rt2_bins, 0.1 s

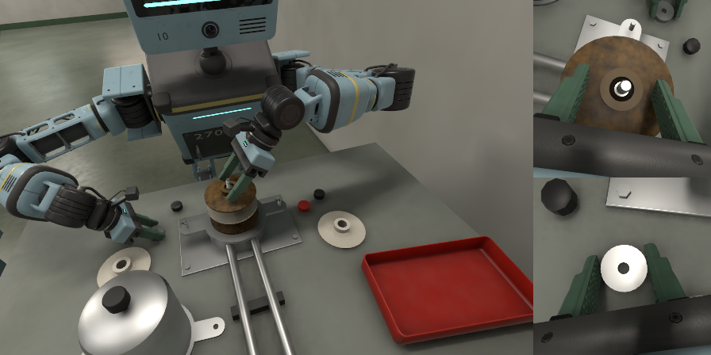R 392 -242 17, -20 54 -82, 94 35 0, 43. L 452 -35 167, 6 -64 -77, -100 -9 0, 62. Base. Camera 908 -59 571, -73 18 -65, 28 96 -5

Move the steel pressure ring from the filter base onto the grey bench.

0 128 128 128 128 128 128 111 128 128 128 128 128 128 205 128 128 128
